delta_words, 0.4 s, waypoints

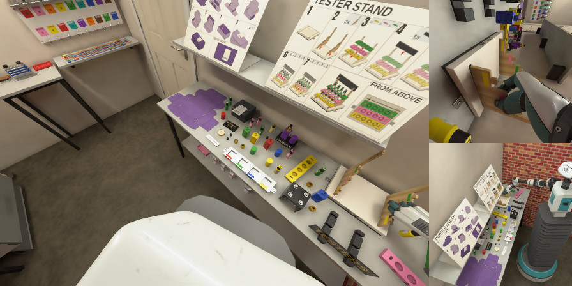R 739 629 118, 55 59 60, -74 0 68, 1, tips 15 38 125, 24 55 125, 6 54 126, -10 43 56, -22 42 51. Base. Head 26 55. Camera 711, 0 82 57, 100 0 0

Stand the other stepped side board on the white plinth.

R right 1 down 9 away 1 tipaway 0 close 1t503517494i499493497m499492496r500500500l500500500 B500500500
